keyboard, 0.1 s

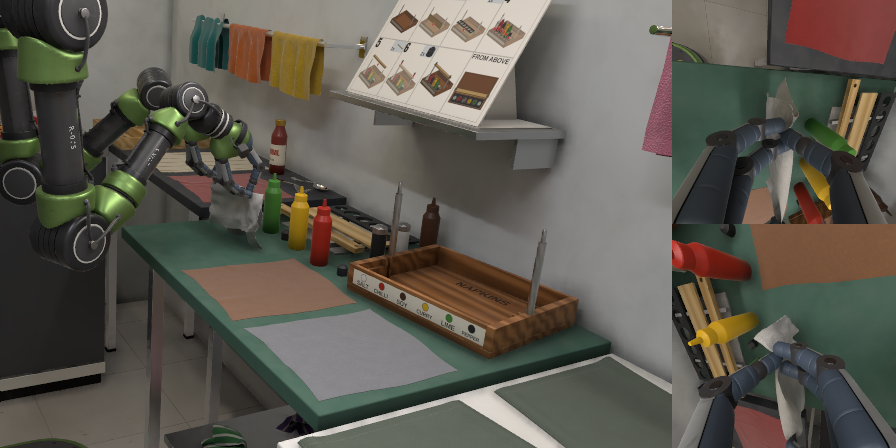R -154 398 1516, 29 94 19, -80 34 -50, 0, tips 0 -11 142, 12 -3 144, -12 2 143. L -244 398 1659, 28 94 18, 80 -33 50, 0, tips 0 5 141, 12 -7 142, -12 4 145. Base. Camera 532, 3 28 96, 100 -10 0

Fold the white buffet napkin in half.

-
